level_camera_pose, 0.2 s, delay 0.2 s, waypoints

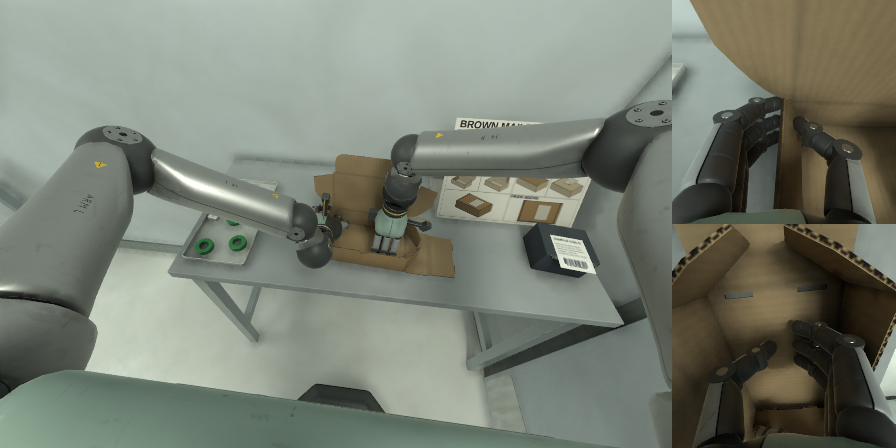R 134 601 414, -4 100 1, -21 0 -98, 16, tips 0 -17 144, 23 17 145, 0 17 146, -23 18 147. L -17 572 492, 11 52 84, 98 8 -18, 10, tips 0 19 143, 23 -10 146, 0 -9 146, -23 -8 145. Base. Camera 621, 0 78 63, 100 0 0
R533650353496600501479500402016t500500500i500500500m500500500r500500500 L496643373511552584598508482010t500500500i500500500m500500500r500500500 B500500500

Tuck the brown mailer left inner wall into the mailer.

R534653354495600501480500402031t500490503i500505505m500506503r500505501 L496649372512553584598508482000t500473487i500515494m500515493r500513494
